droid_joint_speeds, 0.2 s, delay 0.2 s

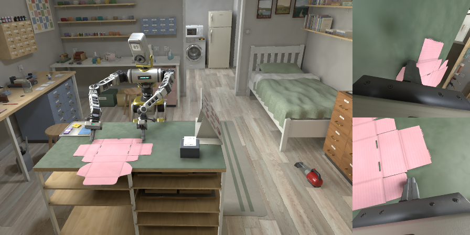R joints 80 37 -94 56 -114 47 -147, 687 -336 839, 59 -10 -80, -8 -100 6, 0. L joints 85 -4 -113 38 -112 48 -31, 698 29 838, 64 5 -76, 77 -3 64, 0. Torso joints 358. Base. Camera 2216 257 1704, -91 0 -42, 2 100 -3

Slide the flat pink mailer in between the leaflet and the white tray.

[0.00, 0.00, 0.00, 0.00, 0.00, 0.00, 0.00, 1.00, 0.00, 0.00, 0.00, 0.01, 0.00, 0.00, 0.01, 1.00, 0.000, 0.007, 0.000, 0.00]
